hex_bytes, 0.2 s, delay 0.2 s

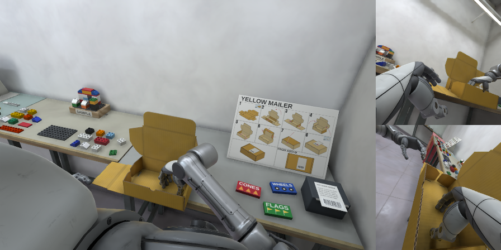R -26 619 580, 0 100 1, -77 -1 64, 50, tips 13 18 134, 25 84 135, 7 84 135, -12 84 132. L -335 620 546, 95 26 16, -1 53 -85, 61, tips 12 -12 134, 25 -90 135, 7 -89 135, -11 -90 131. Base. Camera 1437, 3 50 86, 100 -6 0

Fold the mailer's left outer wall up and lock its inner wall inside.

8008008008008008008D78008008008008008008008008008008008006ED87387285C82686288E7FF7C480080081F80080080F800800800800800800800
